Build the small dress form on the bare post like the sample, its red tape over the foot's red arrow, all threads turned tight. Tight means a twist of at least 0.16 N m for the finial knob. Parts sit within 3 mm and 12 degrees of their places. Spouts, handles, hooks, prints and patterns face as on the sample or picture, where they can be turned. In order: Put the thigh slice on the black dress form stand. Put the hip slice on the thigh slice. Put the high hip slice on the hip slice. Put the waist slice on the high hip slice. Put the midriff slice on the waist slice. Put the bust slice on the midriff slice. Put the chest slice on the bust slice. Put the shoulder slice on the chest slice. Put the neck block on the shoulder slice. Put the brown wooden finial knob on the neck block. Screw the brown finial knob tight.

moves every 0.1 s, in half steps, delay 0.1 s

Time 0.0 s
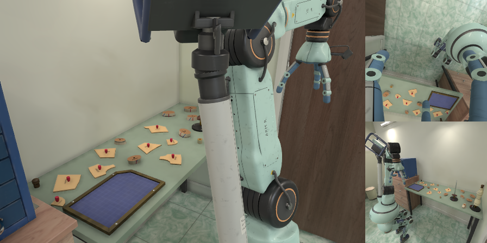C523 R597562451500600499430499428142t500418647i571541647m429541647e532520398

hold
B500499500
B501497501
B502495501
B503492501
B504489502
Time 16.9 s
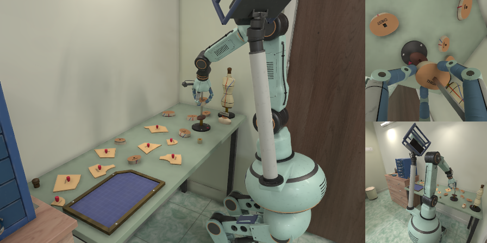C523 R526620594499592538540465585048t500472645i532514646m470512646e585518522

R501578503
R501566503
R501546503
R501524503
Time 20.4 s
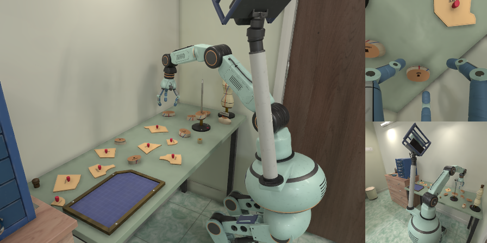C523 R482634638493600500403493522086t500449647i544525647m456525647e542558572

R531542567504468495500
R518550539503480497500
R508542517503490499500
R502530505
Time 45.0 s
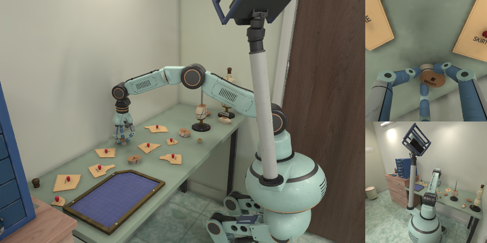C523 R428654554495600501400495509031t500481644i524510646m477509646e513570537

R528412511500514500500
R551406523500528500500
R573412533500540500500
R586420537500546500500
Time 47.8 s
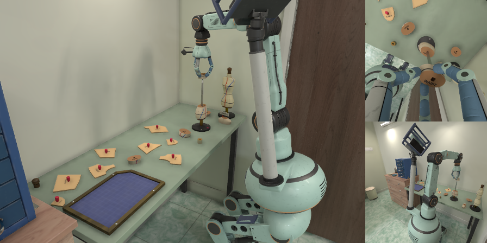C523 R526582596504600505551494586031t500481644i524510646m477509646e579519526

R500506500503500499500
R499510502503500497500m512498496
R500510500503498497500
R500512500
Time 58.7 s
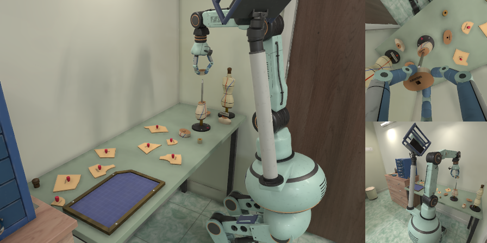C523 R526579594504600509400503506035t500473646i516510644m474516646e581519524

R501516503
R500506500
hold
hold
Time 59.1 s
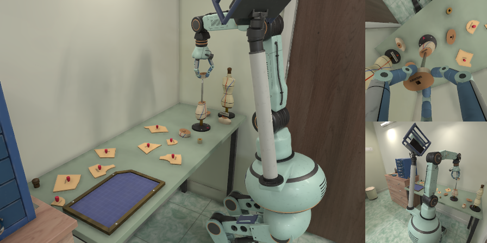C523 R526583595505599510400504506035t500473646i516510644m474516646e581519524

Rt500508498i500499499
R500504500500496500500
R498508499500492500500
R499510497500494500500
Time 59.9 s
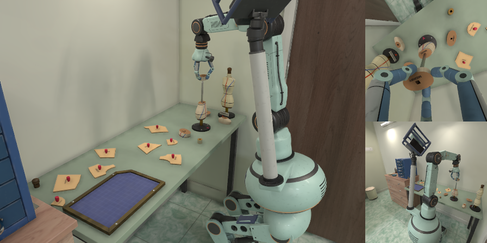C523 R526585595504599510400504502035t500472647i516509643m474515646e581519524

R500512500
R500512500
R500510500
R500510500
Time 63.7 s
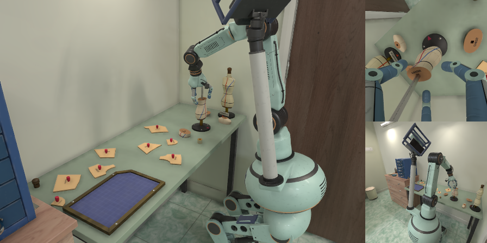C523 R525610593518594530402518503080t500451647i538522647m457525647e579519527

R516440582492506503500
R521468608489508504500
R525496615490510507500
R527522611490510508500
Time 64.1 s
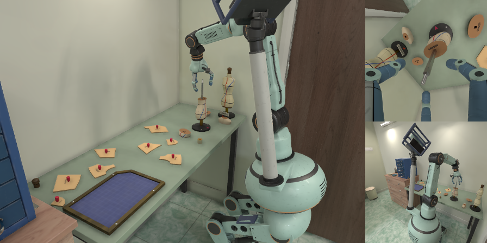C523 R527598608516596523401515507085t500449647i543525647m456525647e575521531

R526544606490510508500
R523566598490510507500
R521582584492510507500
R515598564491510509500i501500500
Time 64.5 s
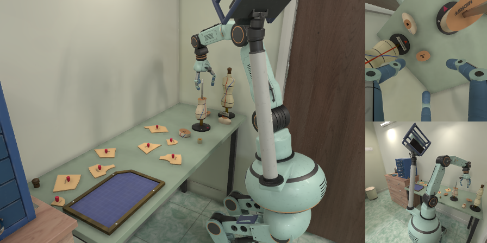C523 R533608633511599512402510514085t500449647i543525647m456525647e565530552

R511606544491508509500
R506608525492508507500
R504602511495506506500
R500586504498504505500
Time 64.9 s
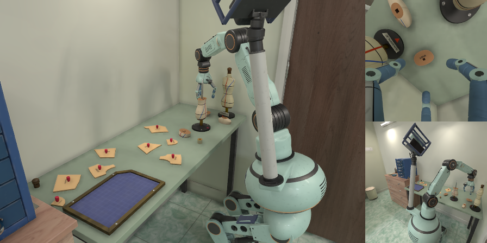C523 R535631641506600505402505520086t500449647i544525647m456525647e562537564

R499568502498504504500
R500546500
R501530498
R501512498
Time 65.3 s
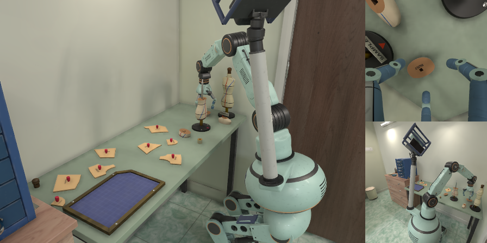C523 R535644641504600503403503522086t500449647i544525647m456525647e561540568

R500504500
hold
hold
R500514500t500506500i495497500m505497500
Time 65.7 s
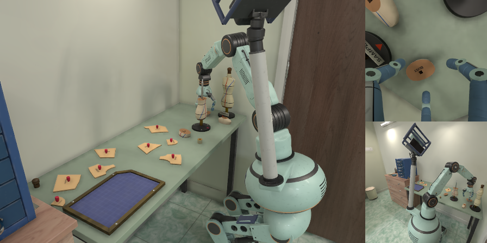C523 R535645641504600504403503522086t500449647i544525647m456525647e561541568

R500528500t500512500i490494500m510494500
R498536499499498497500t500512500i490494500m510494500
R498534499t500512500i489494500m510494500
R500526500500500500500t500505500i496498500m504498500
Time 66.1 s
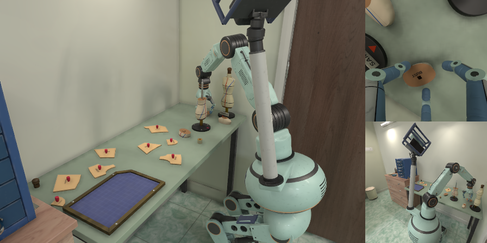C523 R535652641505600503402504521062t500462647i534519647m466519647e559543571

R502518501t500505499i495497499m505497499
Rt500506498i493496498m508494498
R500502500t500507498i492496498m509493498
Rt500509498i491495498m511492497
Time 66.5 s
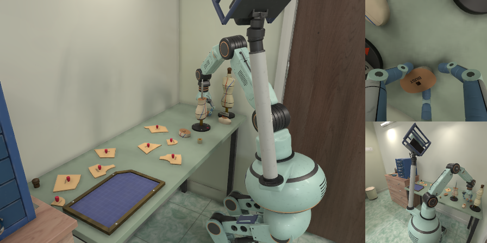C523 R535654641505600503402504522053t500464646i528516646m469519646e559544572

Rt500510498i493496498m511491497
Rt500511497i495497498m510490496
Rt500510498m509488497
hold
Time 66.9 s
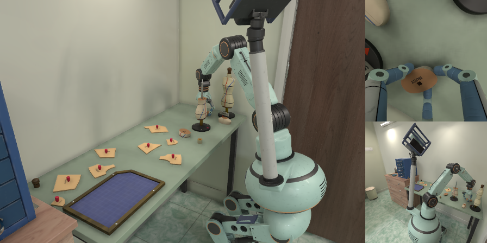C523 R535654641504600503402504522046t500466646i521512644m471521646e559544572

hold
R500482500m508487497
R500460500
R500430496
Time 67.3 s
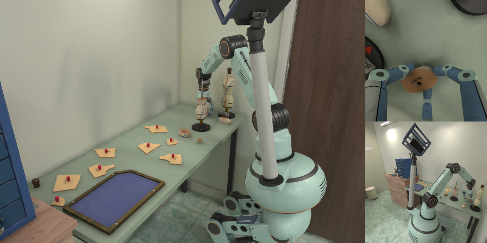C523 R535652641504600503402504522046t500466647i521512643m471520647e559544571

R498406486i499500500m509486496
R496392474
R493386462
R490384454
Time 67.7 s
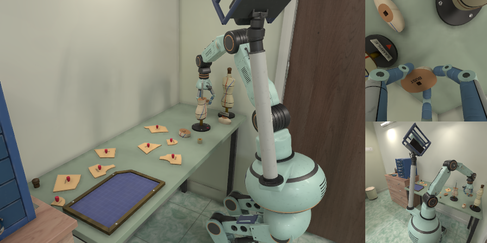C523 R534628636504600504402503522047t500466647i520512644m470520647e564534559

R490388449
R490388445500496500500
R490390440500492500500
R490394436500492500500i499501500m508486496
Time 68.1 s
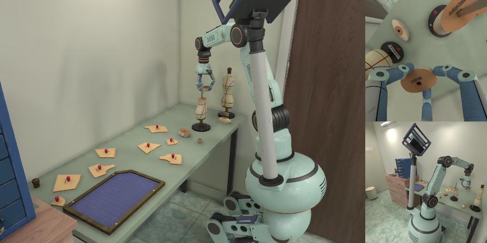C523 R532603624504600505402503519047t500466647i520512644m470519647e569526545

R489398433500490500500
R487402426500490500500i499499500m509486496
R485410421499490502500
R485422416501490503500
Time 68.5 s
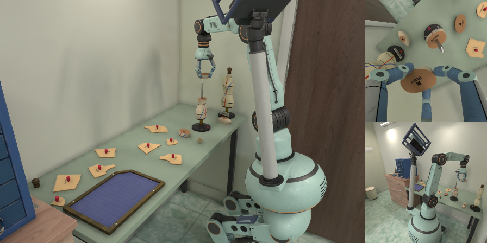C523 R530582609503600506401502512047t500466647i520512644m469519647e575521532

R484442418500492500500
R488488440500494500500
R493530466
R498540486497498501500i500501500
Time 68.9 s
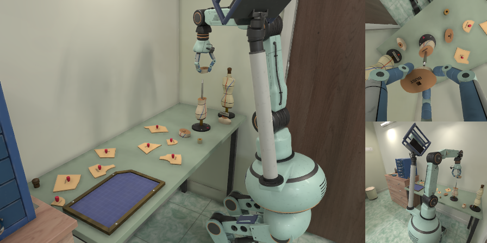C523 R527577596502600508400502508047t500466647i520512644m469519647e580519525

R498530495
hold
R500504500i499498499
hold
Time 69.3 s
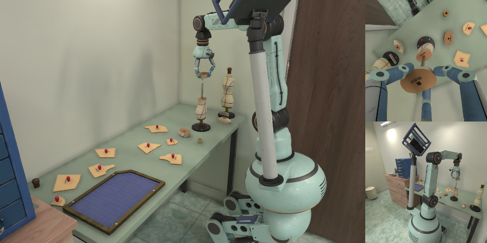C523 R527582595502600506400502507047t500466647i520513644m469519647e581519524

hold
R499500502i500501500
R500504500500496500500
R498510499500492500500
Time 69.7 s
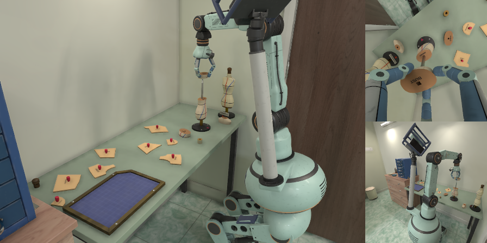C523 R527582595502600506400502507047t500466647i520512643m469519647e581519524

R498512499i499499500
R500512500500498500500
R500510500
R500510500i500500501
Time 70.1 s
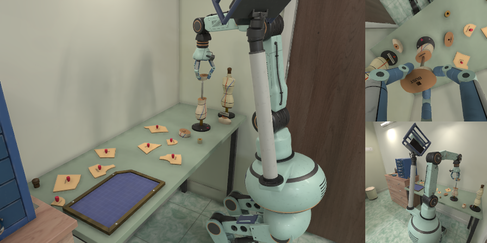C523 R527585595502600506400502503046t500466647i520512644m469519647e581519524

R500510500
R500512500
R500512500i499499499
R500512500
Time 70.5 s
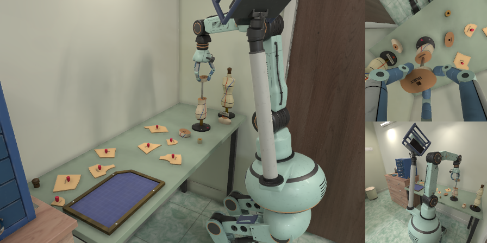C523 R527587595502600506400502503047t500466647i520512644m469519647e581519524

R500510500
R500510500
R500510500i500501500
R500512500
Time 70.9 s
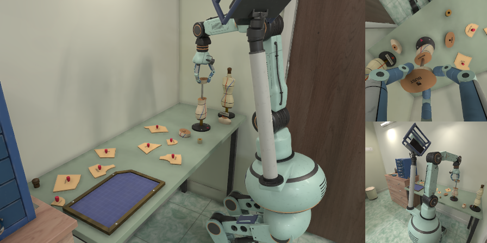C523 R527589595502600506400502503046t500466647i520512644m469519647e581519524

R500510500
Ri499499499
hold
hold
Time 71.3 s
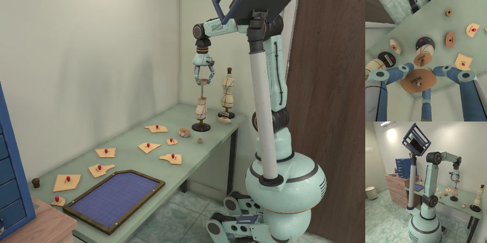C523 R527591595502600506400502503046t500466647i520512643m469519647e581519524

R501512498503498499500i501500500
R501528498506498496500
R499540497515500491500
R497546497522500486500i499499500
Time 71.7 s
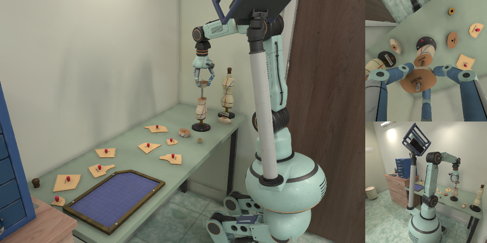C523 R527595595504599510400504502047t500466647i520512643m469519647e581519524

R498548495524500485500
R497550497524500487500
R499552497518500489500
R499550497512500492500
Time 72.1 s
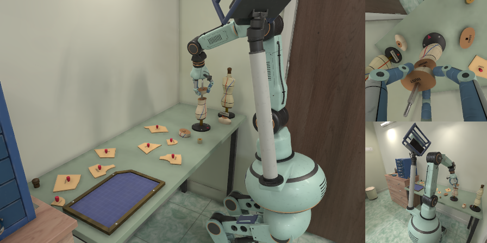C523 R527605594514595527401514504046t500466647i519512643m469518647e582519524

R499538497506500496500
R501524498503500499500
R501512498
hold
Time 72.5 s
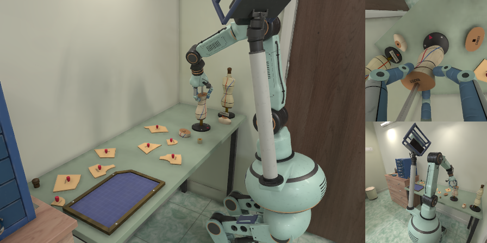C523 R527612594516593531401516504046t500466647i519511643m469518647e580519526

hold
hold
R501498498t500505499m505494498
Rt500499500m501500500
R501496498t500498500i502501500m498501500
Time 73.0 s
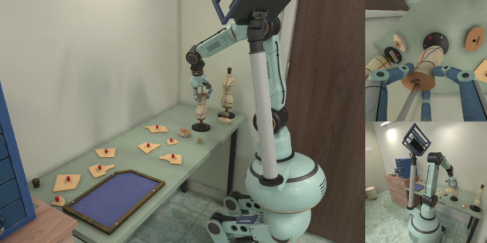C523 R527613594516593531401516504046t500466647i519511643m468518647e580519526

R499494497t500496500i504502500m497501500
R498482495t500490500i514508502m491504500
R492466488500502500500t500485499i520511502m486508499
R480446476497514501500t500489500i518510503m489506500
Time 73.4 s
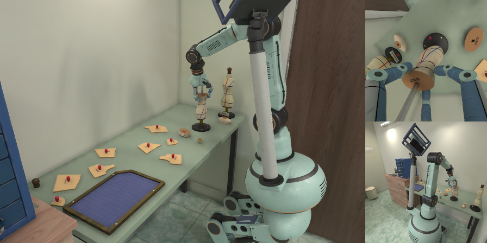C523 R527611593516594531401516504056t500461647i524514644m464521647e580519526

R466438463495530502500t500495500m496502500
R447474456490550507500i506503501m501499500
R434520457489568510500i503502500
R433544463488576512500
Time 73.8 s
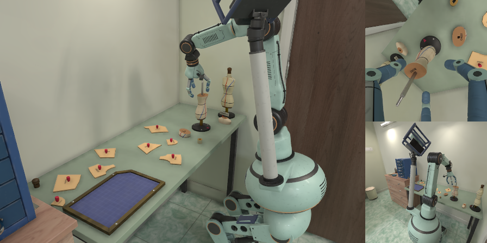C523 R520601586520595524404514525083t500450647i541524647m455526647e579519527

R442552469489578515500m501500500
R456558476493578516500
R467566481494578517500
R477574487496578518500
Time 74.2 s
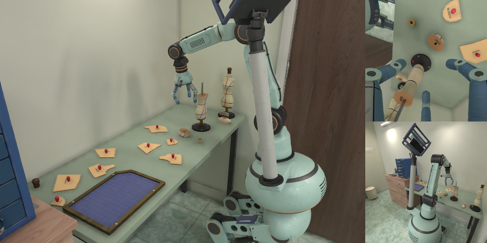C523 R507612579519598506432509573084t500450647i543525647m456525647e567523534

R488580492499576517500
R497582497502574516500
R501582498504568515500
R500574500505552513500
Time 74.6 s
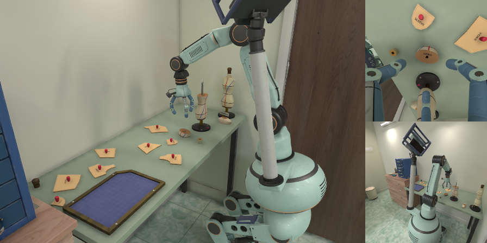C523 R504629576508600498482503598084t500450647i543525647m457525647e563525537

R500566500505536509500
R501550498502520505500
R501532498501508503500
R500514500
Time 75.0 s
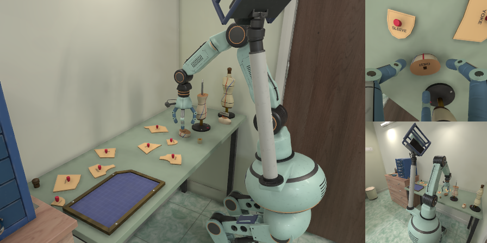C523 R503643576501600500511500599084t500450647i543525647m457525647e560527539

R500504500500500500500
hold
R500500500
R500502500t500506500i495497500m505497500
R500516500t500512500i490494500m510494500
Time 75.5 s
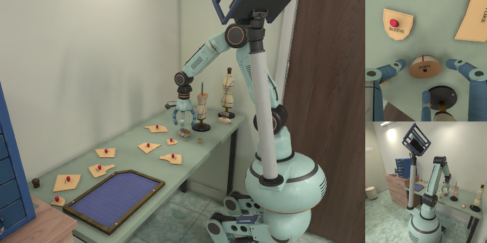C523 R504645576500600500512500599083t500450647i543525647m457525647e560527540

R498530499501502498500t500512500i490494500m510494500
R497536501t500512500i490494500m510494500
R499536502t500503499i497498499m504498499
R500528500t500507498i492495498m508495498
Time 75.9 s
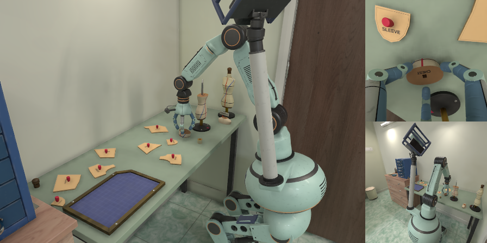C523 R503652576501600500513500599056t500465647i531518646m468518647e556530542

R501518498t500502500i499499500m502499500
R501510498t500506499i495498499m506496499
Rt500508498i491496498m510493497
Rt500510497i488495497m513491496
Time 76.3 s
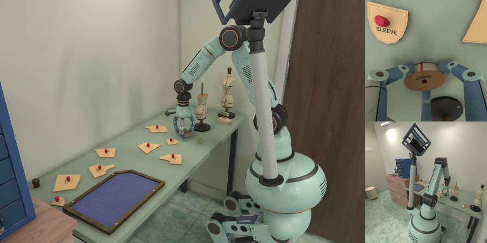C523 R503654576501600500513500599054t500466646i530517646m468519646e555531543

hold
Rt500509498
Rm512492496
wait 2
R502482501
R500458500500498500500
R500426500500490500500i490498498m512491497
R502400501500476500500
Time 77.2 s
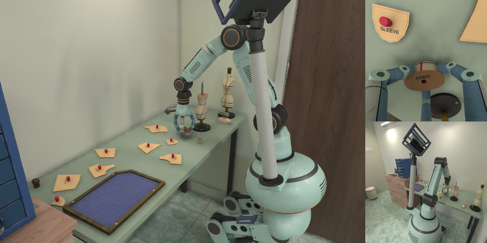C523 R503648576501600500512500599052t500468646i529516646m468519646e559528540

R505384504500454500500
R509378509500434500500
R516386514501426498500
R521394516501424498500
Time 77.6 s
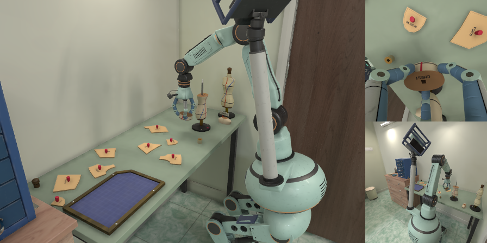C523 R504627577501600500481500598052t500468646i528516646m467518647e568523534

R524404520500424500500
R524412520498424499500
R527416523499426497500
R529418524501428498500
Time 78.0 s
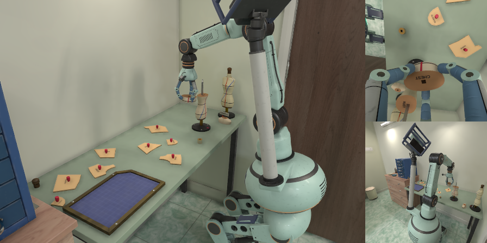C523 R509605581500600500431500572052t500468646i528516646m467518647e575520529

R532420526501428498500t500507498i491499497m514492496
R535422529500430500500
R538426533500432500500
R543430535501434498500
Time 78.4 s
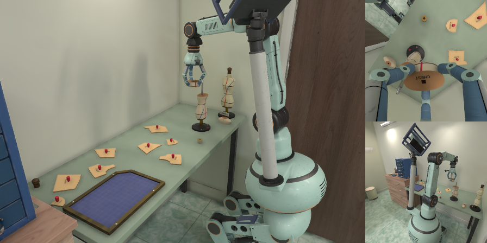C523 R516587587500600500404500526052t500468646i528517646m467518647e579519527

R550440540501440498500
R550458540501450498500
R539498531501460498500
R522534519500470500500
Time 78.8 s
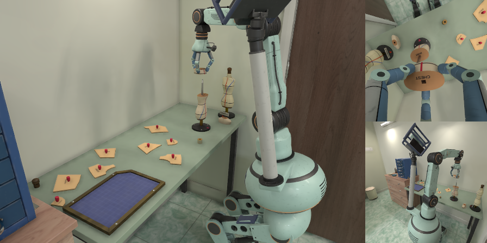C523 R526574595501600500402500483052t500468646i528517646m467518647e579519526

R509542509500484500500
R503532503
R500516500
Rt499506498i492499498m515493495
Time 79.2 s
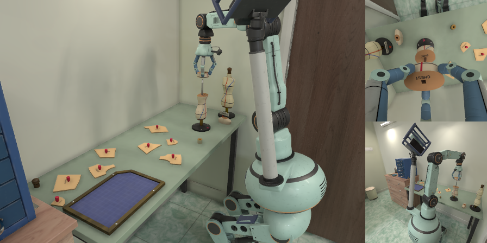C523 R530581597500600500405500469052t500468646i528517646m467518647e579519526

hold
hold
R500502500503500497500
R499508497509498491500
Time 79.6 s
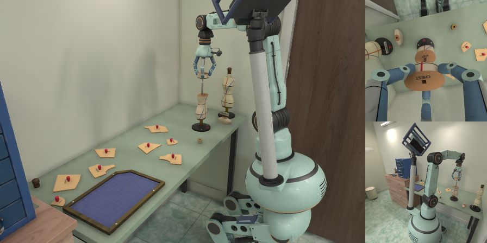C523 R530582597501600500405501469052t500469646i528517646m467519646e579519526

R497510497509498491500
R497510497
R500512500501500498500
R500512500
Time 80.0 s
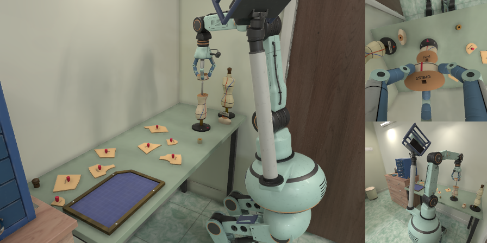C523 R529584597506600505405507468052t500469646i528517646m467519646e579519526

R500510500
R500510500
R500512500
R500512500
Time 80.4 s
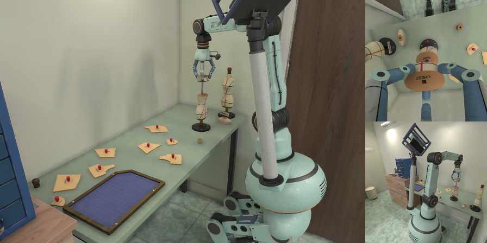C523 R529586597506600505406507468052t500469646i528517646m467519646e579519526

R500510500
R500510500
R500512500
R500512500
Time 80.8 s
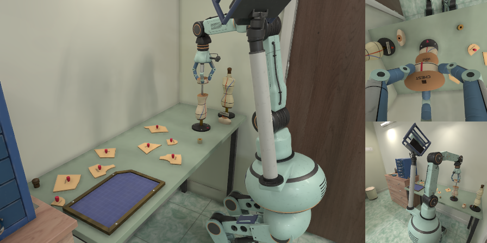C523 R529589597506600505406507468052t500469646i528517646m467519646e579519526

R500508500
R500504500
hold
hold
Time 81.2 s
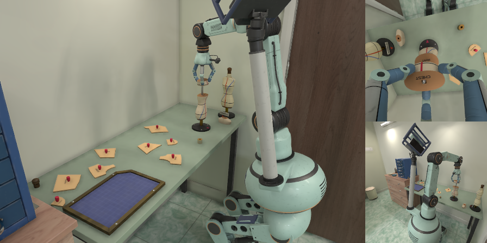C523 R529591597506600505406507468052t500469646i528517646m468519646e579519526

R500522500498502499500
R500548500496502498500
R500560500
R500560500
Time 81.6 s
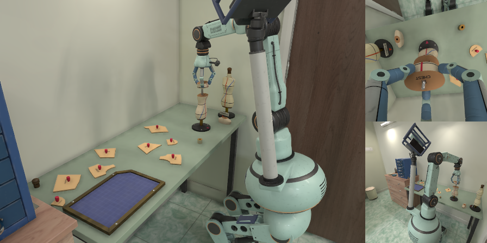C523 R529597597507600503405507469052t500469646i528517646m468519646e578520528

R500544500
R500524500
hold
R500502500
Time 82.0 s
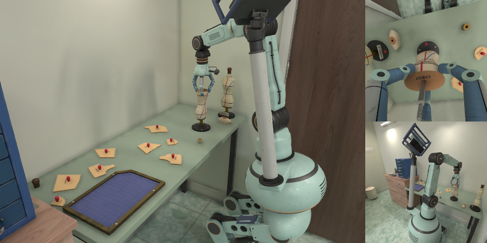C523 R529605597507600503405507469052t500469646i528517646m468519646e577520529

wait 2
R500500500t500504499i493500499m511494497
R500498500t500501500i498500500m504498500
Rt500499500i501500500m499500500
R500494500t500497500i503502500m497501500
R500480500t500495500i504503500m496502500
R500462500t500486500i511506500m490506499
